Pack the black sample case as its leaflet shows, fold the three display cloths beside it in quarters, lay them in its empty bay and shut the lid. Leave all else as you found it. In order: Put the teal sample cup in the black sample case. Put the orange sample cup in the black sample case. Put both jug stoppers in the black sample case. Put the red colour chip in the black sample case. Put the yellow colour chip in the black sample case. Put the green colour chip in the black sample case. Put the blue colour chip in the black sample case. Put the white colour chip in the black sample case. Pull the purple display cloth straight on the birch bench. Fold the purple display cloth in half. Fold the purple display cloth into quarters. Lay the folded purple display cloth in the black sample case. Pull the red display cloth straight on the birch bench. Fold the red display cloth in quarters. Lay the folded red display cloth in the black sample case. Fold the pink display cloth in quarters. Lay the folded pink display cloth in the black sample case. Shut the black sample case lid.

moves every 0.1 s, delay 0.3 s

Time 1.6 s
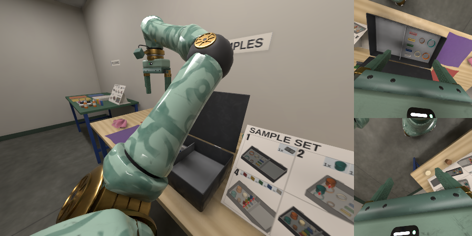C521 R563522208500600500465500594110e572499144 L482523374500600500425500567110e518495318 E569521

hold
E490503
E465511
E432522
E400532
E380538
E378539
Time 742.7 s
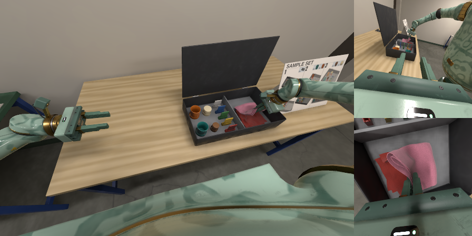C555 R614637356480595522480474594003e627543285 L442586308597511521521499402040e369563228 E486555

R501507494
R501505496
R501503497
hold
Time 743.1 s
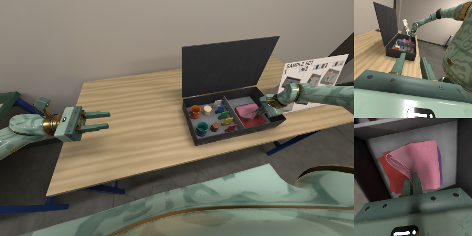C555 R614641353480596521480475595003e627544284 L442586308597511521521499402040e369563228 E486555

R500500499
hold
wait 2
R500499500499500500540
R500499500499500500540
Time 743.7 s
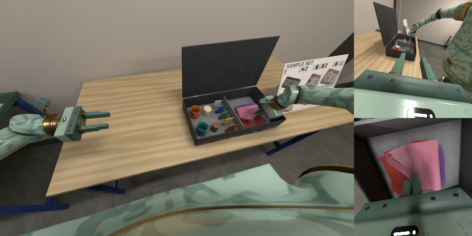C555 R615642352480596521480475595003e628544284 L442586308597511521521499402040e369563228 E486555

R500499500499500500536
hold
R500499499499500499500
R500498498498500499500
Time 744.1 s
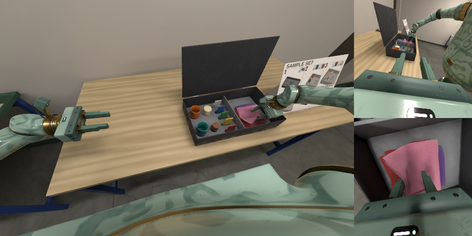C555 R615641352480596520480476595057e627544284 L442586308597511521521499402040e369563228 E486555

R500498496496500498500
R501497494494500496500
R502495492494500495500
R502493492493500494500
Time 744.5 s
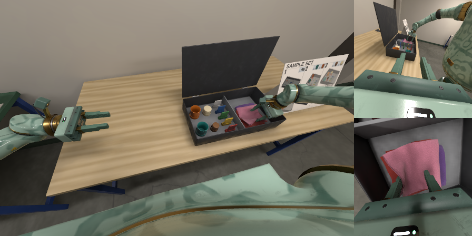C555 R615641351481597516480480596057e627544285 L442586308597511521521499402040e369563228 E486555

R502490492494501494500
R501488493495501495500
R501485494496500496500
R501482495497500496500
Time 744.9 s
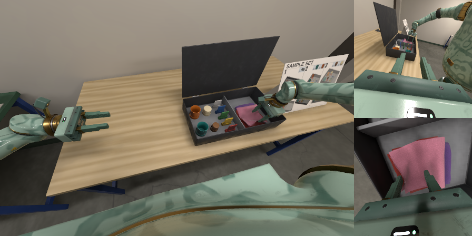C555 R615638348489599507479490597057e627542285 L442586308597511521521499402040e369563228 E486555

R500477497498500496500
R499472498498500497500
R499467498498500498500
R498465499498500498500
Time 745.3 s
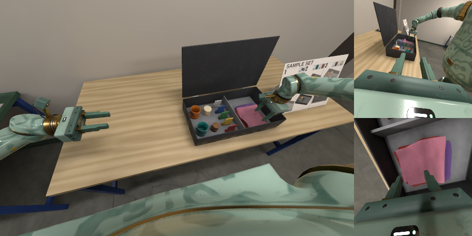C555 R616630346495600503479496598057e629540282 L442586308597511521521499402040e369563228 E486555

R498466500498500498500
R498471499
R499479499499500499500
R499487500
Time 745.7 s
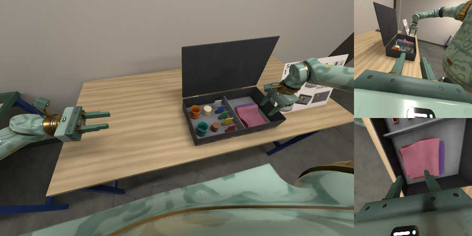C555 R615616346499600501479499598057e631538279 L442586308597510521521499402040e369563228 E486555

R500493500
R500498500
hold
hold
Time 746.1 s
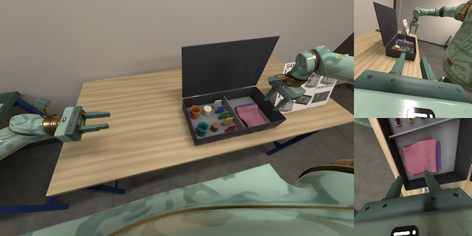C555 R615609345499600500479500598057e631537277 L442586308597511521521499402040e369563228 E486555

hold
B504495500
B511486500
B517478500
B520473500
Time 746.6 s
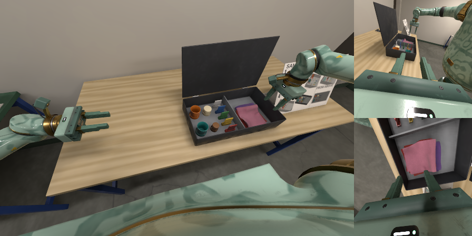C555 R615609346500600500479500598057e632537278 L442586308597510521521499402040e369563229 E486555

B520473500
B517478500
B510487500
hold
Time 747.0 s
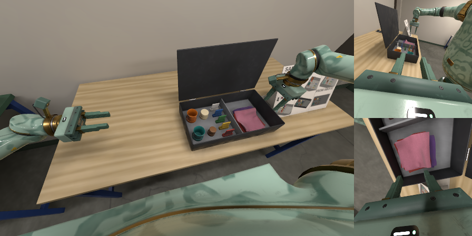C555 R615610345499600500479500598057e632537278 L442586308597511521521499402040e369563229 E486555

hold
hold
hold
hold
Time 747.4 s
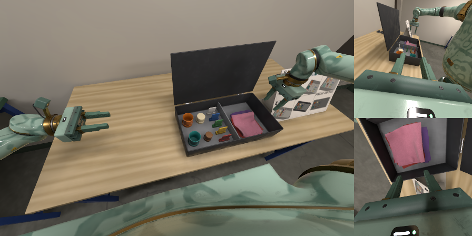C555 R615610346499600500479500598057e631537277 L442586308597511521521499402040e369563228 E486555

hold
hold
R498496500500500500474
R496493501
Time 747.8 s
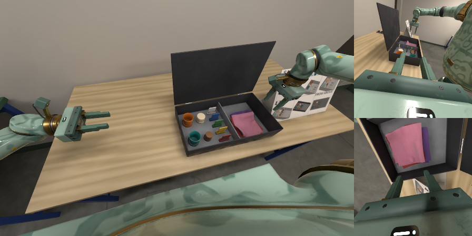C555 R615610346499600500479500598057e631537277 L442586308597511521521499402040e369563228 E486555

R493488503501500500500
R489482504
R485475505501500500500
R482470506501500500500
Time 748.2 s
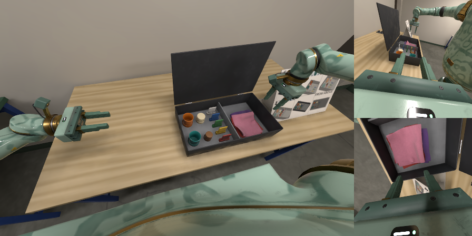C555 R614608346499600500479500598057e631537277 L442586308597511521521499402040e369563228 E486555

R479465507
R477462507501500500500
R476461509
R476461509501500501500
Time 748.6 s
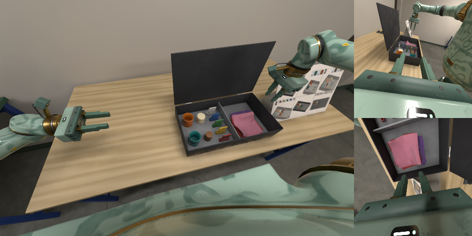C555 R607596348500600502479498598031e630534280 L442586308597511521521499402040e369563228 E486555

R476463510502501501500
R475464511
R473467513501500500500e485481518
R472469516502500500500e482479520
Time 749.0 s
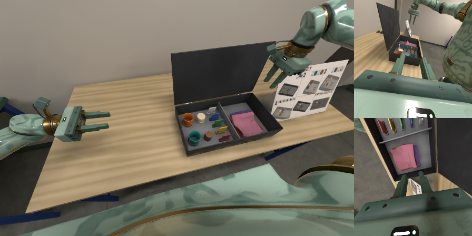C555 R597579352499600504479496598031e627529285 L442586308597511521521499402040e369563228 E486555

R471471519502500500500
R470473520502500501500
R469476522502500501500
R470478523502500500500
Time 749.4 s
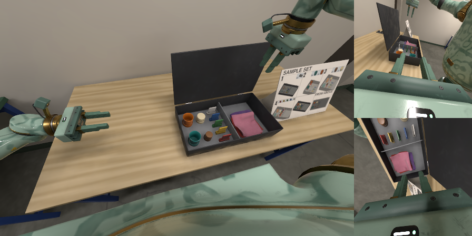C555 R585565358499600506479493598031e619521294 L442586308597511521521499402040e369563228 E486555

R472482523502500500500
R474486522
R477491523
R480495523
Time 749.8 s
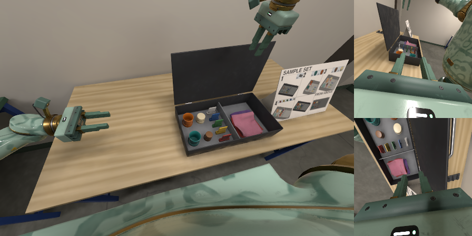C555 R572555368499600508479491597031e607514303 L442586308597511521521499402040e369563228 E486555

R483499523
R485502523
R487504522
R488504520
